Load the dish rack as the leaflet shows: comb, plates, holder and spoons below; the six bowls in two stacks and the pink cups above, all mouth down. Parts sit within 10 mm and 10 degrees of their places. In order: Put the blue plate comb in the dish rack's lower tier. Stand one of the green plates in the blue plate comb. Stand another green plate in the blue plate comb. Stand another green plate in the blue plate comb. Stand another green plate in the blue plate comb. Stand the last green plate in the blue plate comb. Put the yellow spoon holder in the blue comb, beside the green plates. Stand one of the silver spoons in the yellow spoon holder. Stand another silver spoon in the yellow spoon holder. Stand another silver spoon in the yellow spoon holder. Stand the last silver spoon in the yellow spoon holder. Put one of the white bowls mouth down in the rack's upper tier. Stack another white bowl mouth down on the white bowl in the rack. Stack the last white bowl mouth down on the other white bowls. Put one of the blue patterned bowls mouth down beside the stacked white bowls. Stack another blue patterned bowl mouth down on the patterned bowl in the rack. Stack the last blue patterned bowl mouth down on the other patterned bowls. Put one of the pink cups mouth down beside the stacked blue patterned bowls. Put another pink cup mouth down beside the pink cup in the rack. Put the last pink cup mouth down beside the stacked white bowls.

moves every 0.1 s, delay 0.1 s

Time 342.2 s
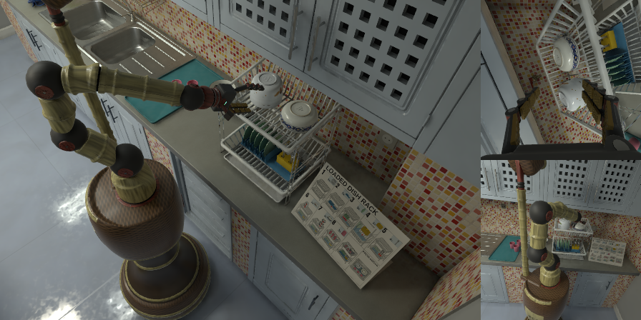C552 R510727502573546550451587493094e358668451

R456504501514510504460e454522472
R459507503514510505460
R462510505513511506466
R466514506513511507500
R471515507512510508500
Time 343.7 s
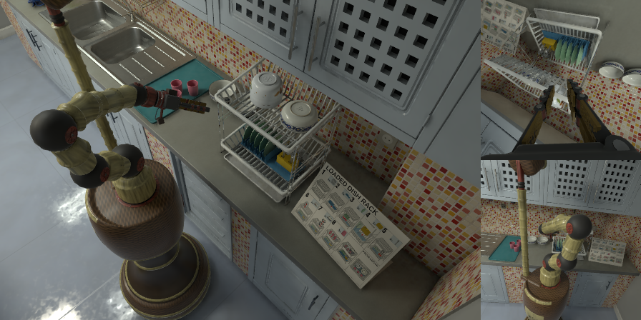C552 R460756517581552526448544573028e380670411

R491539528506512514500
R494539530505512514500
R498539532505511514500
R501538533506511514500
R506537534506511514500
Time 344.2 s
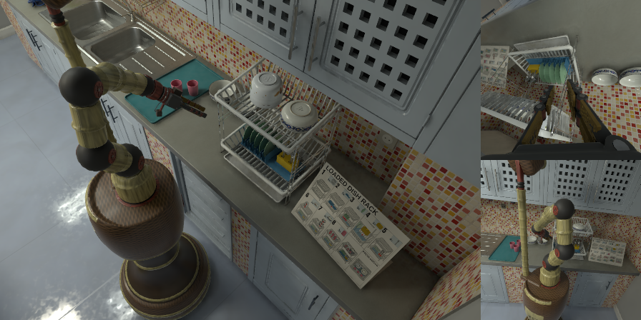C552 R455777533572568514459525588028e390664445

R510536534505512514500
R513535536505511514500
R517532537505511514500
R521529537505511514500
R524527537505511514500
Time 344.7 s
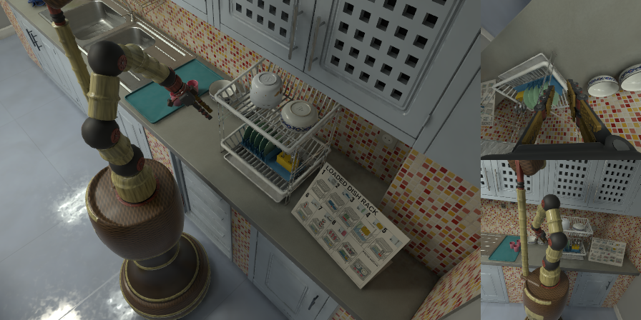C552 R461797553554584506475509596028e399666478

R526525536505511514500
R529522536506511513500
R531519536506511513500
R532518535506512513500
R533516534505512513500
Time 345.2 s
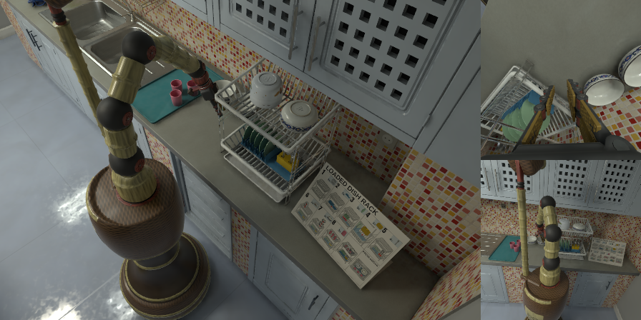C552 R475812573532595503496498600028e417675503

R534515534505512513500
R535514534505512513500
R534513531505512512500
R528510525504510510500
R520506518504507507500
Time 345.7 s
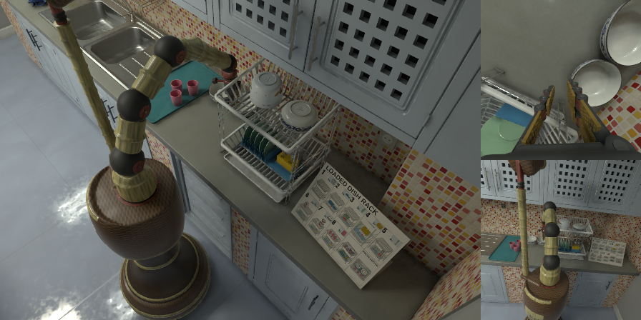C552 R493821592508600505520494598028e437691518

R510501509
Re501523498
Re498520497
R499498498500500500500
hold
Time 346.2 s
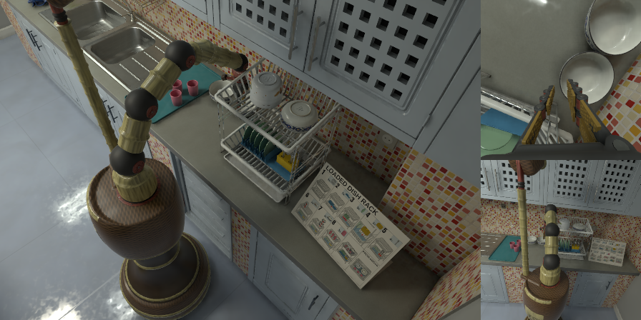C552 R498823597502600508527492596028e443696521

Re497519496
hold
Re496518496
R499497498
R500497498
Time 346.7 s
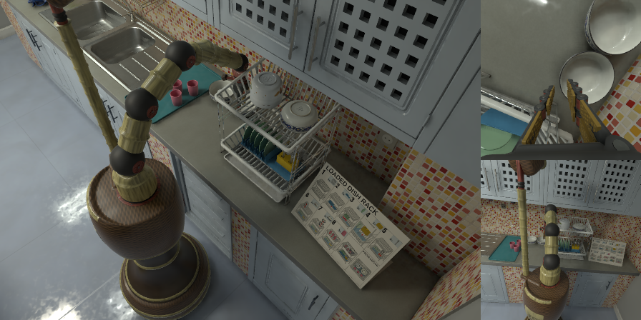C552 R498823597502600507527492596028e443697522

hold
hold
R499500499
R499506499
R499513499
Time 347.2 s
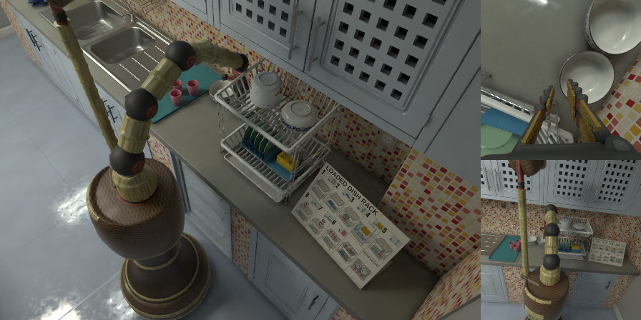C552 R499823597502600507527492596028e443697522

R499520500
R499524501
R499524501
R500520500
R500510500
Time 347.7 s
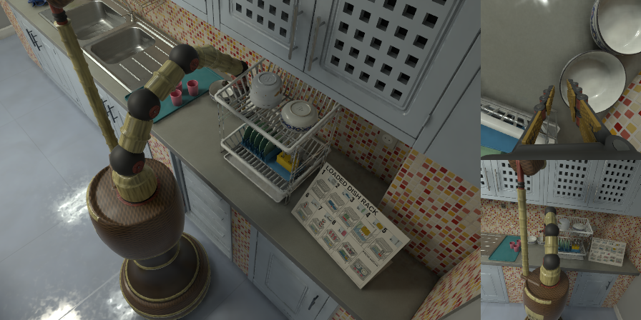C552 R498835598501600507527493596028e446703525

hold
hold
R499497498501500500472
hold
hold
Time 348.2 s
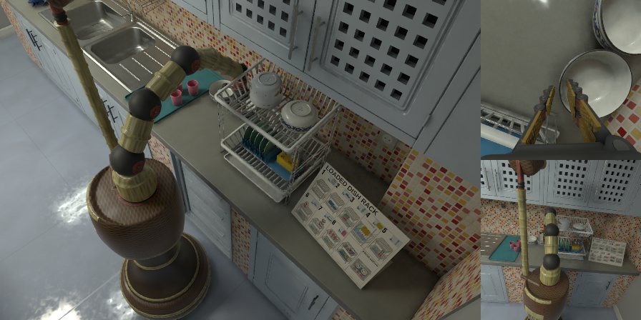C552 R499837598502600508527492596028e446705526

hold
hold
hold
hold
hold
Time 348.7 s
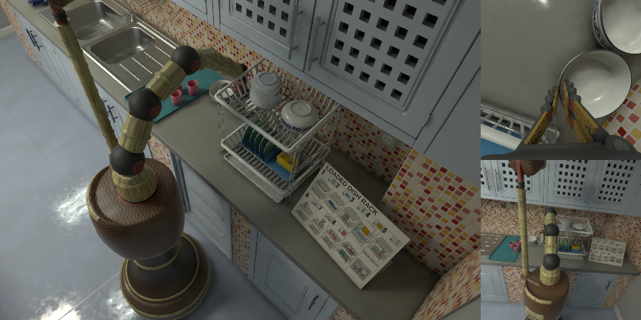C552 R499838598502600508527492596007e446705526

hold
hold
hold
R499492499
R499486499
R500478499
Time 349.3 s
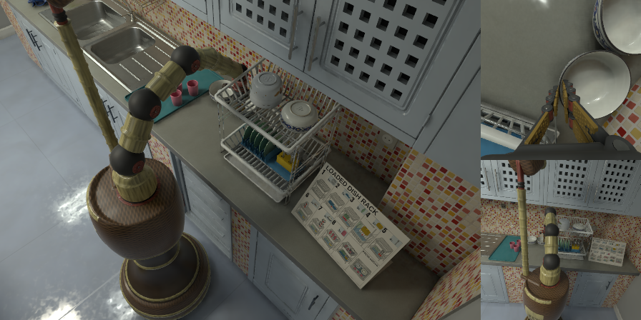C552 R499837598502600508527492596007e446704526

R500474499
R500474499
R499480499
R499489499
hold
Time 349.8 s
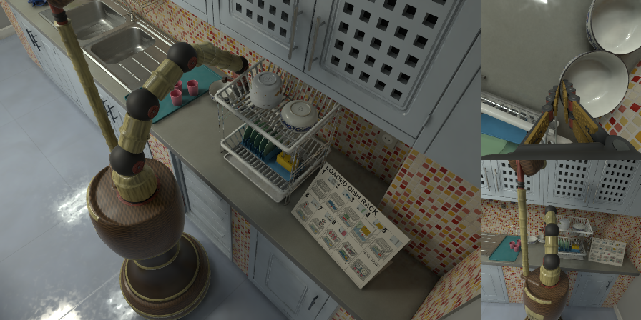C552 R498827598502600507527492596007e444699523

hold
hold
R493487493498498497500
R486477487495495495500
R478465482492492492500
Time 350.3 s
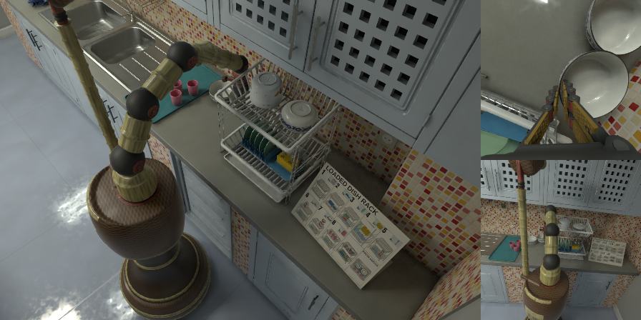C552 R498825597503600506526494596007e443698523

R474459477490490491500
R473455476489489491500
R473455475488489491500
R474455476488489490500
R475454476488489490500
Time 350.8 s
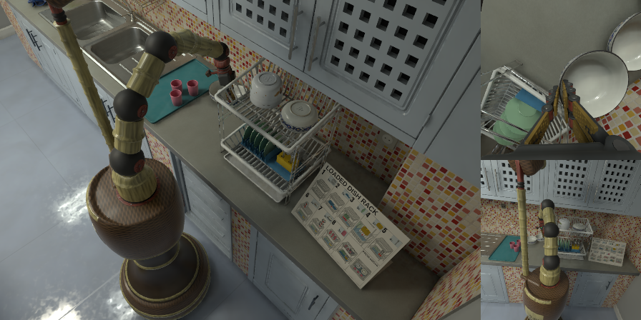C552 R485806586519598490509509599007e427683516

R476453476489489490500
R477453476489489490500
R478452476489489490500
R479452477489489490500
R481451477489489489500
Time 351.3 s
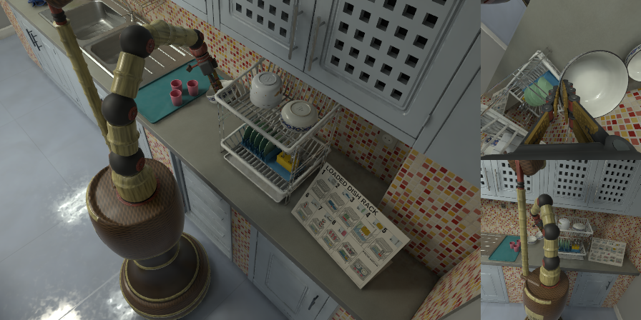C552 R473783574540589476493529595007e411671504

R483451477490489489500
R485449478490489489500
R487448478490489488500
R490448478491489488500
R493448478491489488500
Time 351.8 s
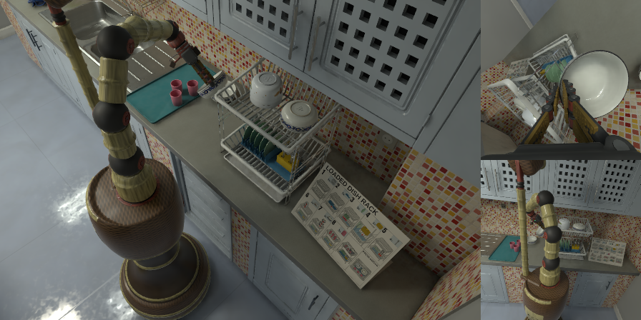C552 R465758562562573472482549586007e400663489

R497447477491489488500
R500447477491490488500
R504447477491490487500
R509448476491491487500
R513451474490491488500
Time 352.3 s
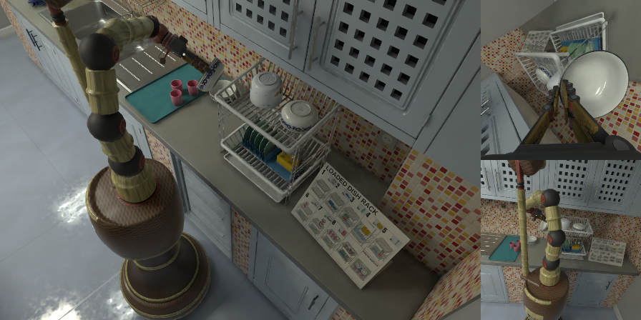C552 R464731551581553476479566572007e394658471

R517454472489492489500
R522459469488493490500
R527464468487493490500
R531472467485494491500
R533480467484494492500
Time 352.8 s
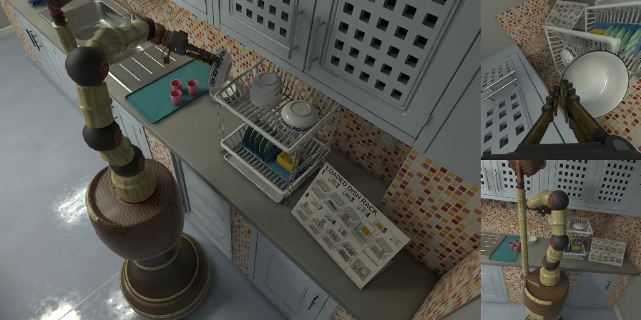C552 R475709536593531480483583553007e391657452

R537489469484494493500
R540495470484494492500
R543501474485493491500
R546506478486492490500
R548509482488492490500
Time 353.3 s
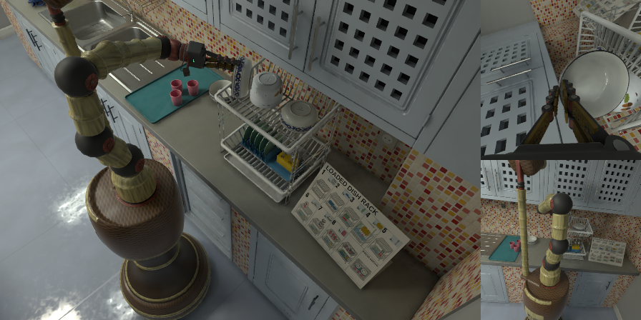C552 R496704521598511485493596526007e386658444

R549511485489492489500
R550512489490492488500
R549513491491492487500
R541511493493493489500
R530508494495494492500
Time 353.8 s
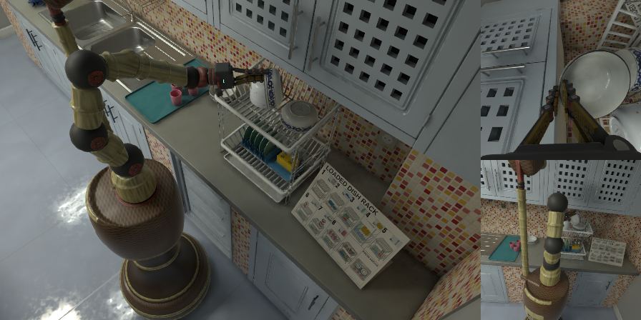C552 R523710515599488500512599506007e392660456

R515503496
hold
R498498498500500499500
hold
hold
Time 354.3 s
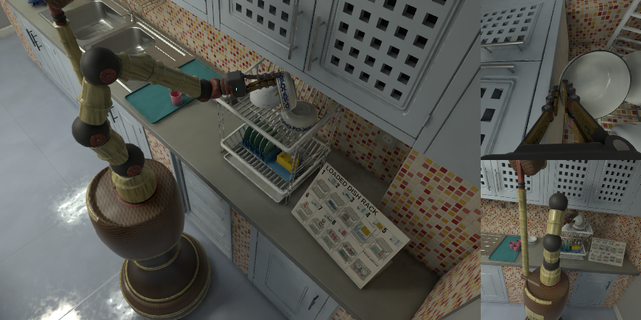C552 R531712514598481506519598502007e397661460

hold
hold
hold
R499498498500500499500
hold
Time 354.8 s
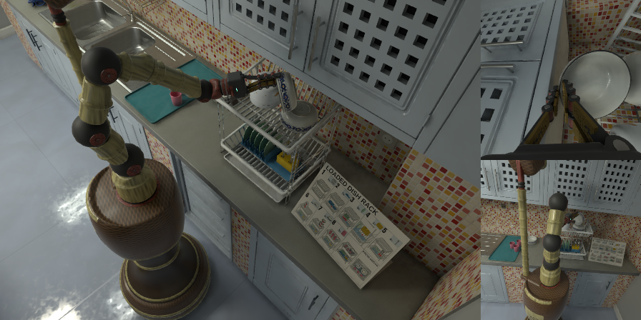C552 R531713514598481506519598502007e398661461

hold
hold
R510497499500500498500
R520497500500500497500
R526498500500500497500
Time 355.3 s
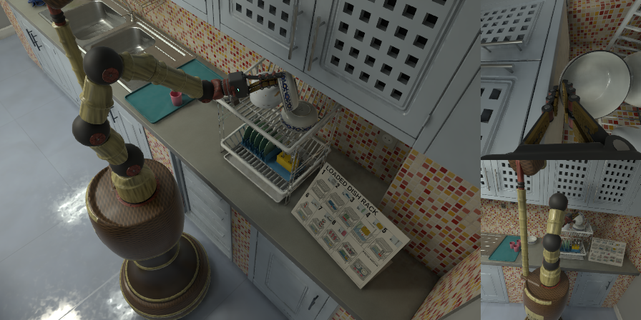C552 R534712514598479506521598501007e399661462

R524499500500500497500
R519498499
R514497499
R511499499501500500500
R508504499500500501500
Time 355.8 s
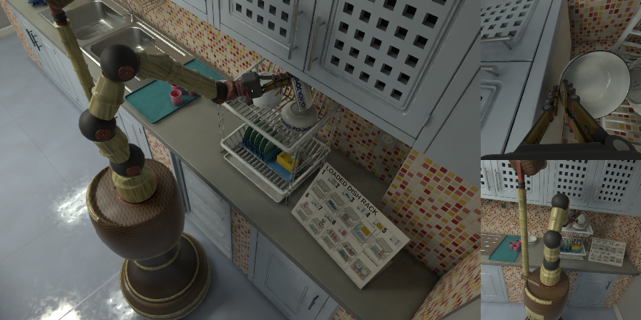C552 R546712515597477506523597502007e409663467

R505511498500500503500
R501513498500500503500
R499509498500500502500
hold
hold
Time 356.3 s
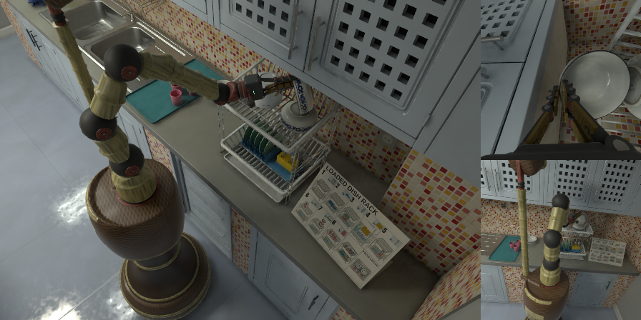C552 R547716515598479506521598502007e412664468

hold
hold
R500509499500500503513
hold
hold
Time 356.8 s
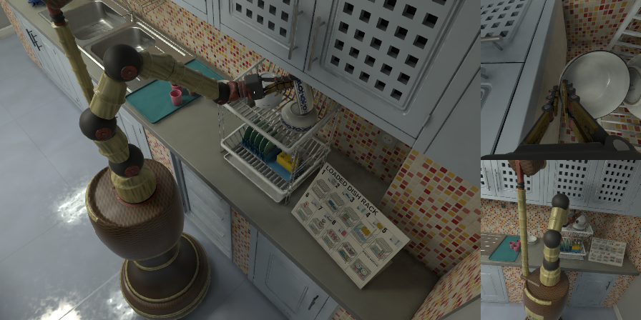C552 R547716515598480506520598502007e412664469

hold
hold
hold
R497502498500500503500
R490503497499500509500
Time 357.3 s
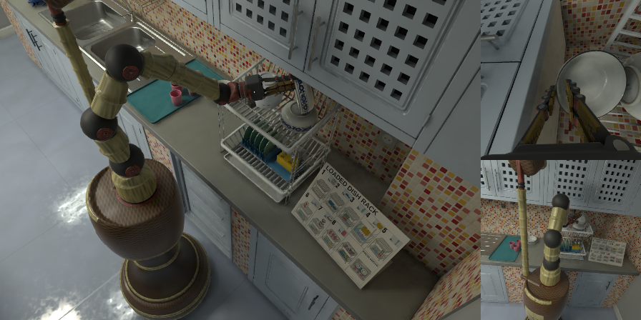C552 R548717515598481506519598502021e412664469

R483503496499500516500
R479504496499500519500
R480504497499500519500
R482503498499500517500
R484502499499500515540
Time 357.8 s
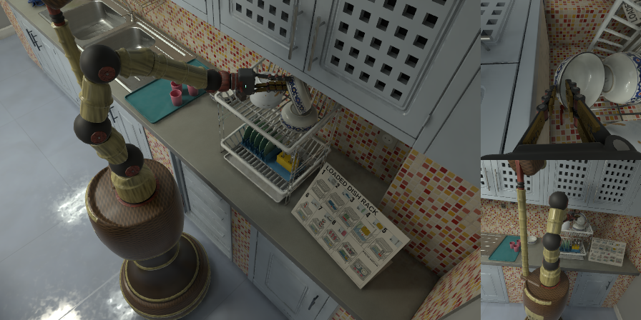C552 R540718514600506506494600500021e399659461

R485503499499500509540
R487504498500500504540
R487504497500500503540
R488505497500500504540
R489505497500500504540
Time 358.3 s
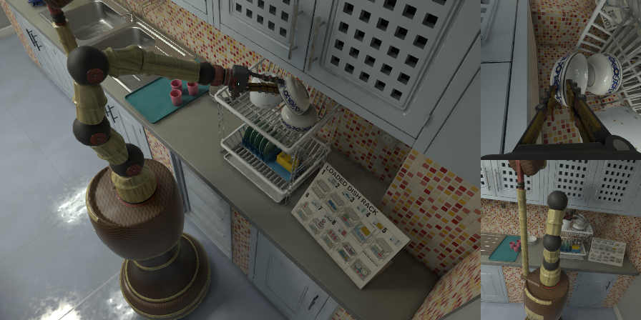C552 R532721514597523506478597499028e391657456

R489507497500500505540
R491509498500500505540
R493510499500500504540
R495512498500500503540
R498511498500500502540
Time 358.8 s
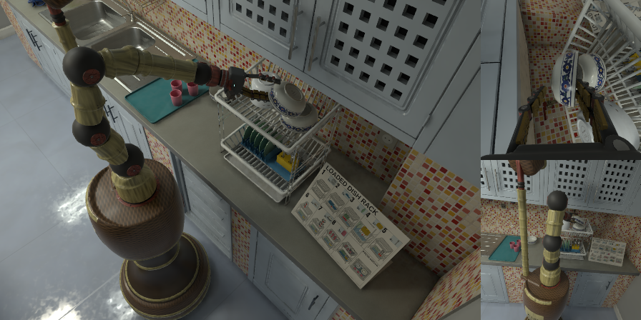C552 R528727514595530506470595498071e389657454

R503510498500500500540
R507509498500500497500
R509509499500500496500
R509510500500500497500
R508512499500500499500
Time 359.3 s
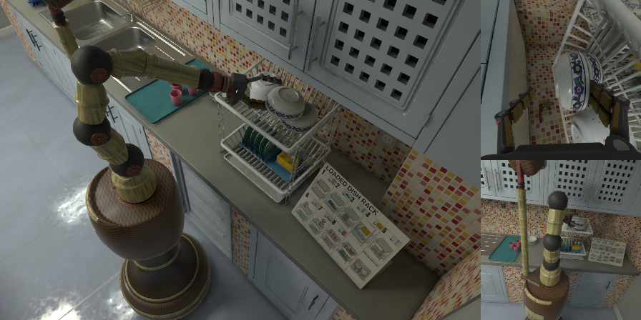C552 R530733514596529505472596498111e393658457

R507515498500500501500e515501511
R507519498500500504500e516500511
R508520499500500506500e516501511
R509521499500500507500e516502511
R511518499500500507500
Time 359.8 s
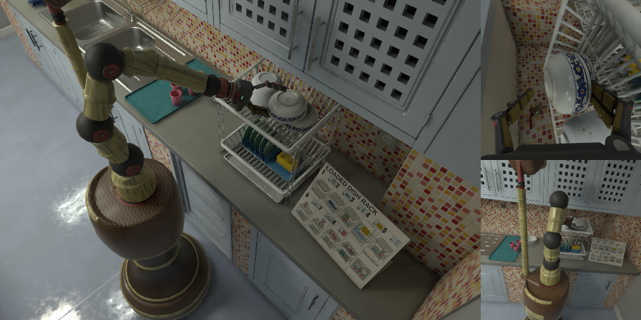C552 R536743515594533505467594498116e401659462

R515512499499500508500
R520506499499500509500
R521501499499500510500
R520500499499500511500
R514497499500500512500
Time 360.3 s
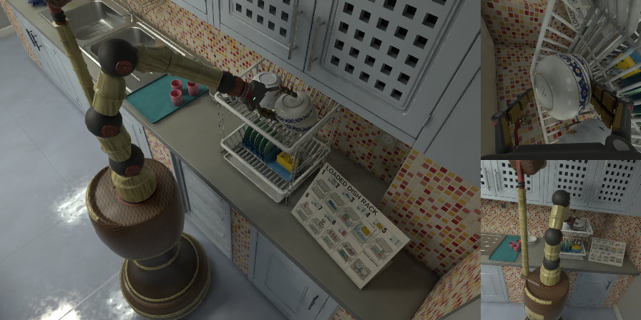C552 R546749515587548504452587497116e409658467

R509496498500500512500
R507494499500500511500
R504496499500500507500
hold
hold
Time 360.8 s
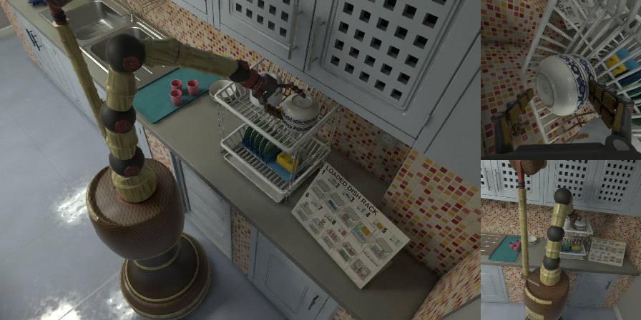C552 R550748515577564504436577496117e415656468

hold
R493495498
R486493498
R481492497
R482491497
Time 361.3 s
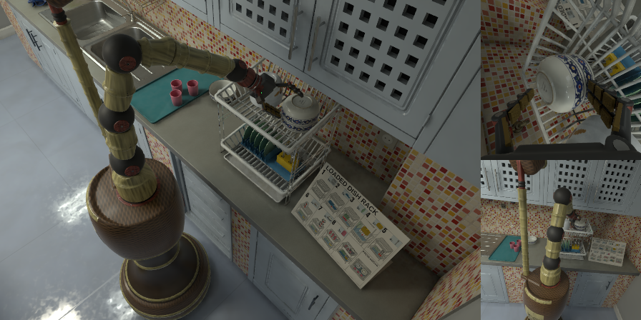C552 R547747515578563504437578496116e412655467

R482484497
R483477498
R485476498
R488482498
R494489498
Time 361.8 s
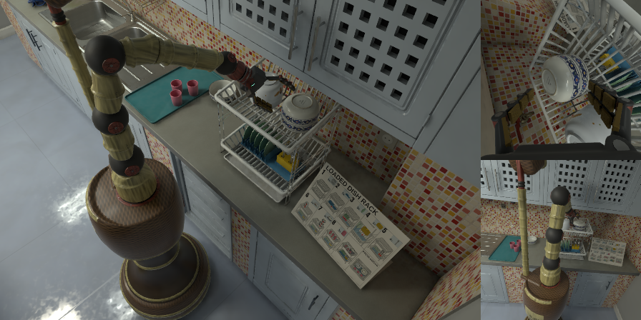C552 R538738515578563504437578496116e403653463

hold
hold
hold
R488495505502501501460
R475491512504502503460
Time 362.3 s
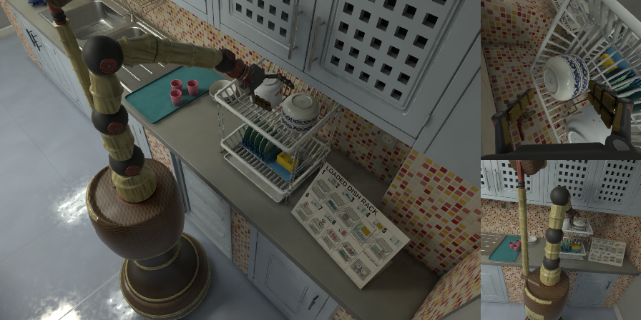C552 R537736515577563504437577497116e401653462

R462488521506504504460
R456487526507505506500
R453487530508506507460
R454489532509506507460
R455492534509506506460
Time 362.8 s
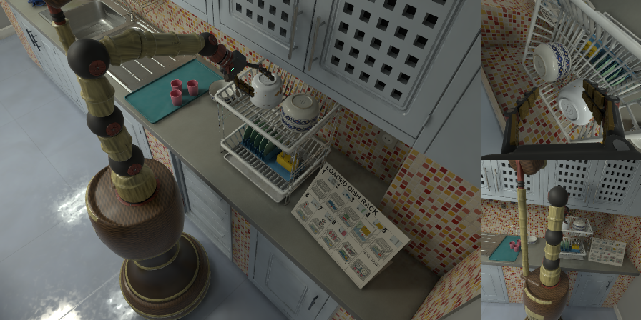C552 R516731528572569506431571511092e393652457

R457494536509506506460
R459498539509507507460
R461502541509507507460
R464509543509507506468
R467516543509507506500
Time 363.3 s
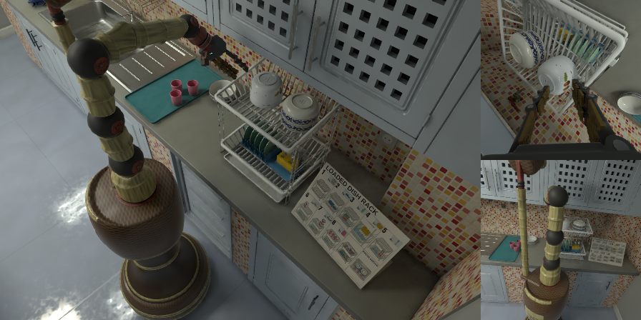C552 R494730549565575509426560531046e393652458

R472524541509508506500
R477531538508508507500
R484539534507507507500
R489546529505507508500
R492550525504507509500
